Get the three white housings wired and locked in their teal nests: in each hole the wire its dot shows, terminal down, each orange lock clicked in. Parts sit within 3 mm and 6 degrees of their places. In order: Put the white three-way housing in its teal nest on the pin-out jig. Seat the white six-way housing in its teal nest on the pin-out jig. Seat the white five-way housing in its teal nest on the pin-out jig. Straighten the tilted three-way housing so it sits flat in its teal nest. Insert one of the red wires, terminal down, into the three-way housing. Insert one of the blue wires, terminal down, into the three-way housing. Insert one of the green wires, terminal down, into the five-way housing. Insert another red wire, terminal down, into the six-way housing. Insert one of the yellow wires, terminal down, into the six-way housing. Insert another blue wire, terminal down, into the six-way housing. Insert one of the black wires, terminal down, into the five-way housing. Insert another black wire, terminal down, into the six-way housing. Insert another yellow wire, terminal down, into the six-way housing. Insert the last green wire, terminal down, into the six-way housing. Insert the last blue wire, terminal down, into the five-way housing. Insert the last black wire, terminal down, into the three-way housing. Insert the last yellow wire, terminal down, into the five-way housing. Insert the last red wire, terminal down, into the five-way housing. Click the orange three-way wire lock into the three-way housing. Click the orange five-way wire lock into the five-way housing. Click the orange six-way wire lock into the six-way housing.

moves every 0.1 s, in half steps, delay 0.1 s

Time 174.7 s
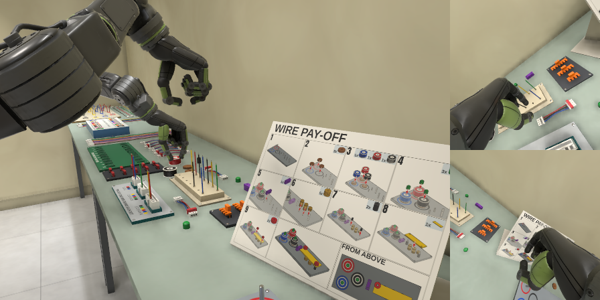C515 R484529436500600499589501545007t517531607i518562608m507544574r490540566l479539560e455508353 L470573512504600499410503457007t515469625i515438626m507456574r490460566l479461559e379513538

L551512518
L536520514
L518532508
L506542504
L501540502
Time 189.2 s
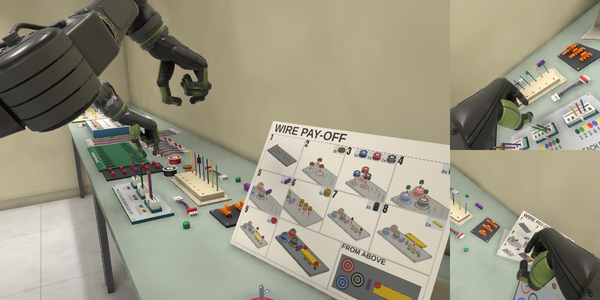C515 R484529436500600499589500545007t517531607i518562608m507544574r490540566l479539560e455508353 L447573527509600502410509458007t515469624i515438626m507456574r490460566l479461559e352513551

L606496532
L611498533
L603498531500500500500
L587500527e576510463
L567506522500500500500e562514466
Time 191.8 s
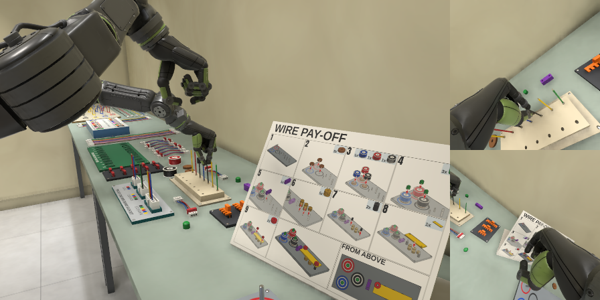C515 R484529435500600500589501545007t517531607i518562608m507544574r490540566l479539560e455508353 L485585538507600501410507458000t514464625i517450625m506456571r491459564l479461558e383523537

hold
hold
L497476499
L495454498t502494499r499499499
L494446496
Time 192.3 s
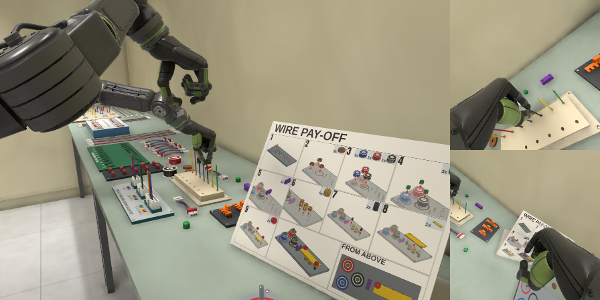C515 R484529436500600499589501545007t517531607i518562608m507544574r490540566l479539560e455508353 L484582538507600501410507458000t514463625i517449626m506456571r491460563l479461557e382521537

L489452494e494474500
L476464484e485472506
L464474476
L449484465
L434490454
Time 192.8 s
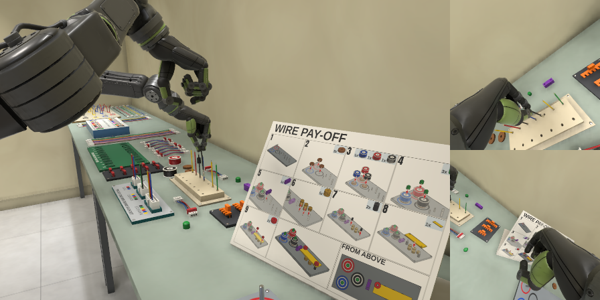C515 R484529435500600500589501545007t517531607i518562608m507544574r490540566l479539560e455508353 L479572533507600501410507458000t515462625i517449626m506456571r490459562l479461557e376515541

L416494441e450482525
L403498432e448478521
L400500429
L404504433
L423508449
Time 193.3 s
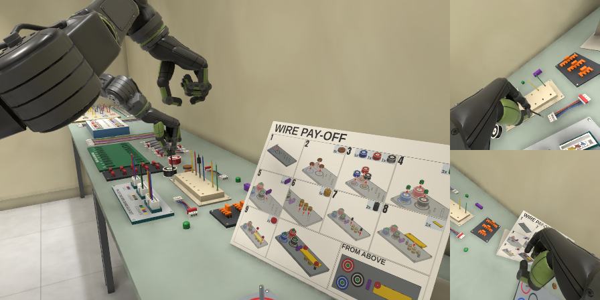C515 R484529435500600500589501545007t517531607i518562608m507544574r490540566l479539560e455508353 L454572517508600502410508458000t515462625i517449626m506456571r490459562l479461557e362511547

L444512464
L463512478e489500505
L475510486e496496500
L486504493
hold
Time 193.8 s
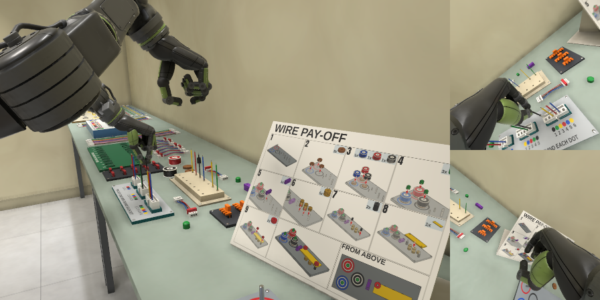C515 R484529436500600499589501545007t517531607i518562608m507544574r490540566l479539560e455508353 L442575509507600501410507458000t515462625i517449626m506456571r490459562l479461557e358511548

hold
hold
L498502496502500504500
L500504494502500506500
L500506496
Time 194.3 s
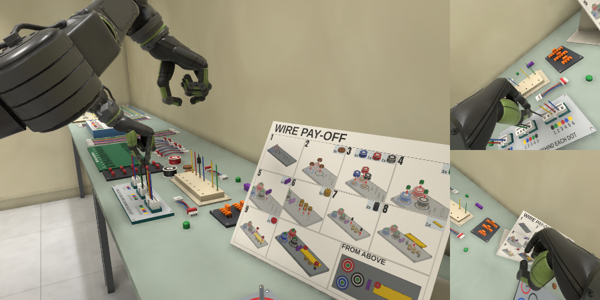C515 R484529436500600499589501545007t517531607i518562608m507544574r490540566l479539560e455508353 L442575509505600502410506458000t515462625i517449626m506456571r490459562l479461557e360510547

L499506498501498502500
L498508501
L498510501500500500500
L497508499
hold
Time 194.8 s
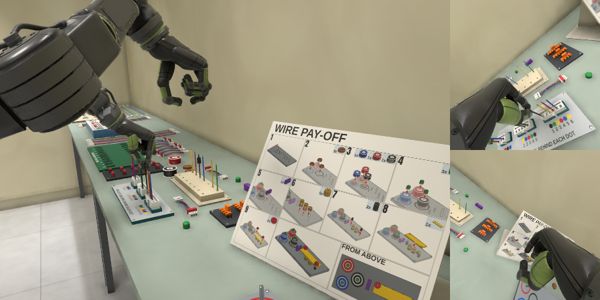C515 R484529436500600499589501545007t517531607i518562608m507544574r490540566l479539560e455508353 L442578509504600502410505457000t515462625i517449626m506456571r490459562l479461557e361512547

hold
hold
L500510500t501497499i500502499
L500522500t500499500i500499500
L497520499t500502500i500498500
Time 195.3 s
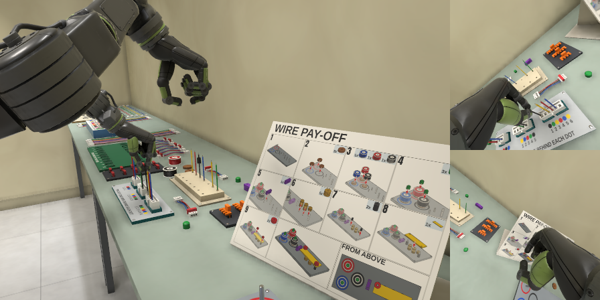C515 R484529435500600500589501545007t517531607i518562608m507544574r490540566l479539560e455508353 L442581509504600502410505457000t515463625i517450625m506456571r490459562l479461557e362513548

L497508499t500504500i499494501
L497498499t501508499i498483501m500500501r500500501l500500501
L497488499t501508499i497481501m500500502r500500502l500500502
L500470500t500502499i499492498m500500503
L503458501i500500499r500500502
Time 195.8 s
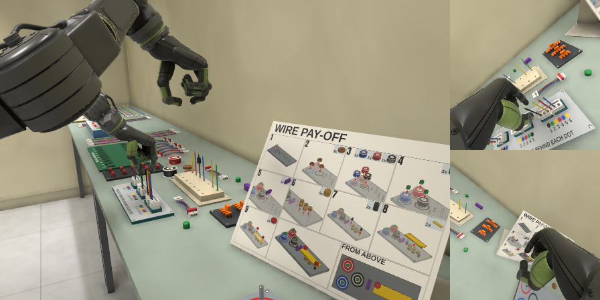C515 R484529436500600499589501545007t517531607i518562608m507544574r490540566l479539560e455508353 L442579509504600502410505457011t515471624i515434626m506456573r490459564l478461558e361513548

L511460506t500497500i500503499l501500501
L525470514i500502500e508484493
L548480522r500501501e520490490
L566490529499500498500e531500487
L585496539e544508482
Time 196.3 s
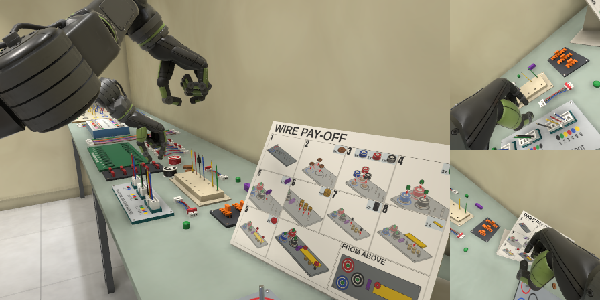C515 R484529435500600499589500545007t517531607i518562608m507544574r490540566l479539560e455508353 L451573513504600502410505457007t515468624i516438625m506456574r490460566l479461559e363510546

L599496546e555512476
L602498549499500498500e561518471
L599498546500502496500e560520467
L583500540e556520467
L564506530
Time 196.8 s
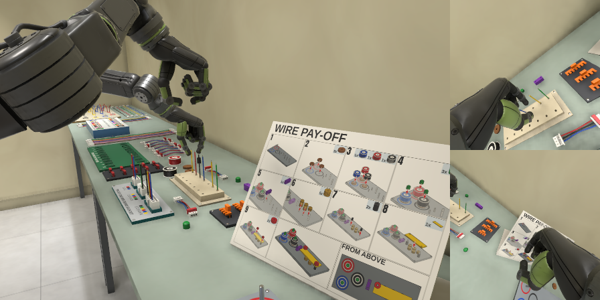C515 R484529435500600499589501545007t517531607i518562608m507544574r490540566l479539560e455508353 L480573526505600501409505458006t515468624i516438625m506456574r490460566l479461559e381514537

L546512522
L530522516
L519532510
L509540505
L501538502
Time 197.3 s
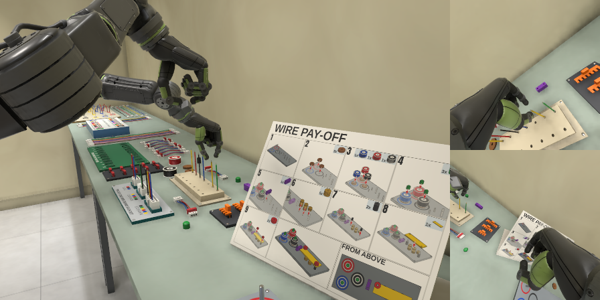C515 R484529435500600500589501545007t517531607i518562608m507544574r490540566l479539560e455508353 L489581529506600501409506458006t515468624i516438625m506456574r490460566l479461559e388521532

L496530502
L496516500
hold
hold
L498498501
Lt500495500i500504500
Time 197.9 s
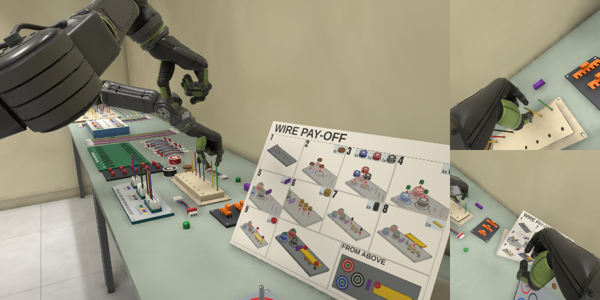C515 R484529435500600500589501545007t517531607i518562608m507544574r490540566l479539560e455508353 L489585529506600502409506458006t515468624i516438625m506456574r490460566l479461559e388523533

hold
Li500505500
Lt500496500i501505500
Lt500496500i501505500
Lt500496500i501505500
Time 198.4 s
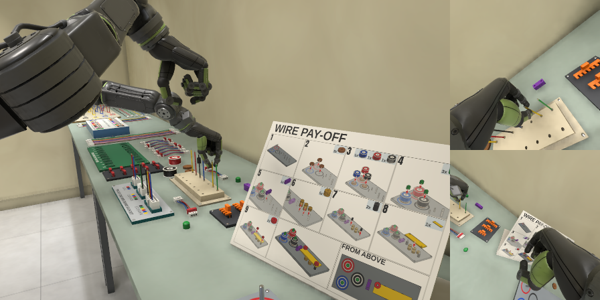C515 R484529435500600500589501545007t517531607i518562608m507544574r490540566l479539560e455508353 L489585529506600502409506458000t515462624i516445626m506456574r490460566l479461559e388523533

hold
Lt500497499i500503499m500500499r500500499l500500499
Lm500500498r500499498l500500498
Lm500500497
Lr500499498
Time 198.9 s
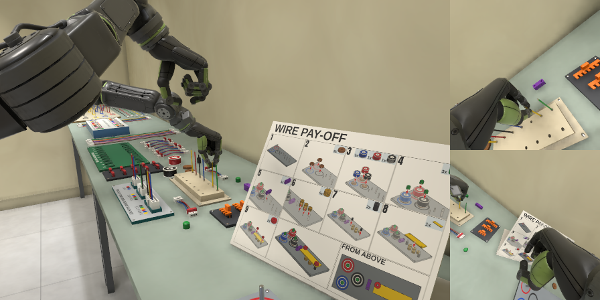C515 R484529435500600500589501545007t517531607i518562608m507544574r490540566l479539560e455508353 L489585529506600502409506458000t515461625i516446626m506456572r490459564l479461558e388523533

hold
hold
L496496500
hold
hold
hold
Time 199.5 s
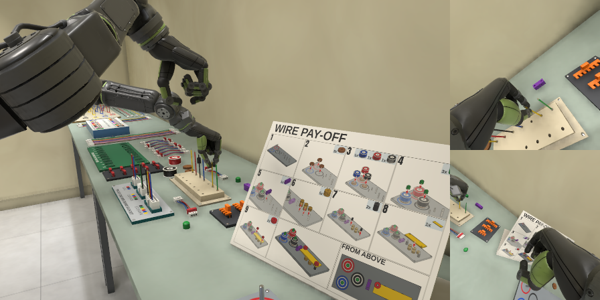C515 R484529435500600500589501545007t517531607i518562608m507544574r490540566l479539560e455508353 L488585529506600502409506458000t515461624i516446626m506456571r490459563l479461557e388523533

L497476499e501488497
L496454500e499476498
L492446497e494472500
L487452490
L478462479
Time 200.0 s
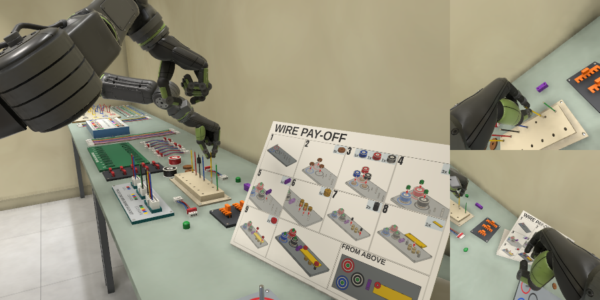C515 R484529435500600500589501545007t517531607i518562608m507544574r490540566l479539560e455508353 L487575529506600502409506458000t515461624i516446626m506456571r490459563l479461557e386517533

L466476469
L450484456499498498500
L435492442e468474517
L420496427e466472516
L410500416e467478515
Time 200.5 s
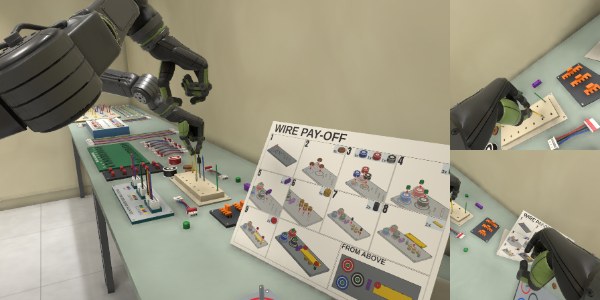C515 R484529435500600499589501545007t517531607i518562608m507544574r490540566l479539560e455508353 L472572515507600502410507457000t515461624i516446626m506456571r490459563l479461557e378511538

L408502417e473484513
L413504423e481488508
L428508441e489492505
L446512462e491498506
L462514476498500501500e495502504
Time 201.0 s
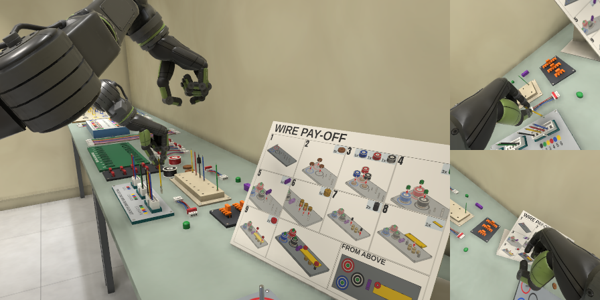C515 R484529435500600500589501545007t517531607i518562608m507544574r490540566l479539560e455508353 L451573497507600502410508457000t515461624i516446626m506456571r490459563l479461557e373508541

L475512486
L485506495
L493500499
hold
hold
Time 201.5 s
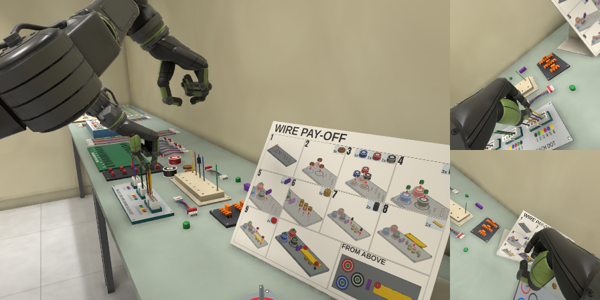C515 R484529435500600499589501545007t517531607i518562608m507544574r490540566l479539560e455508353 L448575496507600501410507457000t515461624i516446626m506456571r490459563l479461557e372508541

L499500498502500499500
L499502498504500498500
L497504499
L497506499
L498510501
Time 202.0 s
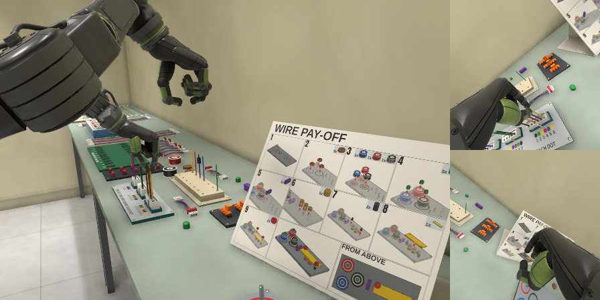C515 R484529435500600500589501545007t517531607i518562608m507544574r490540566l479539560e455508353 L448576495508600503410508457000t515461624i516446626m506456571r490459563l479461557e373509541

L498512501
hold
hold
hold
L497512499t500499499i500501499
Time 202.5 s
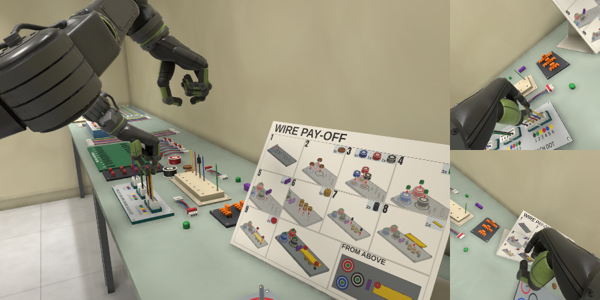C515 R484529435500600500589501545007t517531607i518562608m507544574r490540566l479539560e455508353 L448578495508600503410508457000t515461624i516446626m506456571r490459563l479461557e373510541

L497526499t500499500i500501500
L498522501t500502500i500498500
L498510501t500504500i499496500
L498498501t500508500i499492500m500500501r500500501l500500501
L497488499t500506500i499493500m500500502
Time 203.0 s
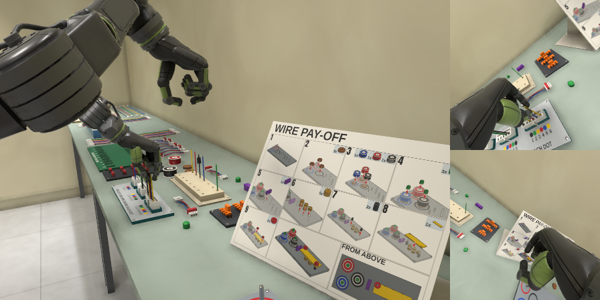C515 R484529435500600499589501545007t517531607i518562608m507544574r490540566l479539560e455508353 L448583495508600503410508457000t515464624i516443626m506456571r490459563l479461557e374513541

L498470501t500503500i499496500r500500502l500500502
L501458502i500499500m500500502e492474497
L511460506r500501501
L526470515r500501501
L544482529
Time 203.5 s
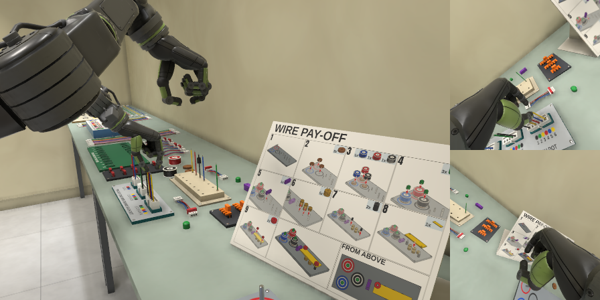C515 R484529435500600500589500545007t517531607i518562608m507544574r490540566l479539560e455508353 L450575496508600503410508457007t515469624i516438626m506456574r490460566l478461559e373508541

L562488542
L581494551e526508485
L597496558e537512479
L598496560500500500500e545518473
L592496557e548522470
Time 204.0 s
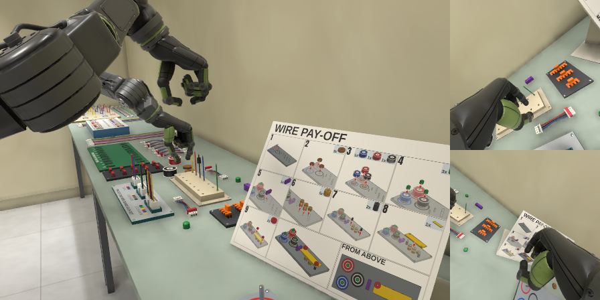C515 R484529435500600499589501545007t517531607i518562608m507544574r490540566l479539560e455508353 L474573511507600502410507457007t515469624i516438626m506456574r490460566l478461560e381511536

L578500548e544524469
L561504538499500498500
L544512528
L532520519
L518532512
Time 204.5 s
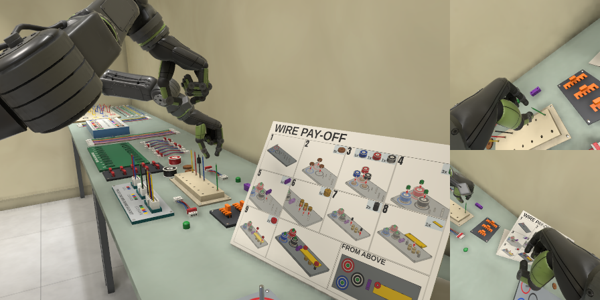C515 R484529435500600500589501545007t517531607i518562608m507544574r490540566l479539560e455508353 L491576520507600502410507457007t515469624i516438626m506456574r490460566l478461560e391518529

L507540506
L499540503
L498532501
L498516501
hold
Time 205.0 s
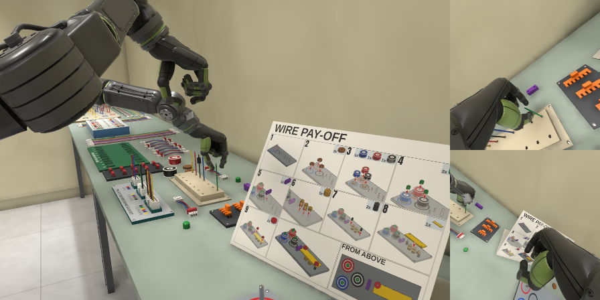C515 R484529435500600500589501545007t517531607i518562608m507544574r490540566l479539560e455508353 L492585521507600502410507457007t515469624i516438626m506456574r490460566l478461560e392523528

hold
L496498500t500495500i500506500
L496500500
Lt500495500i501506500
Lt500495500i501506500
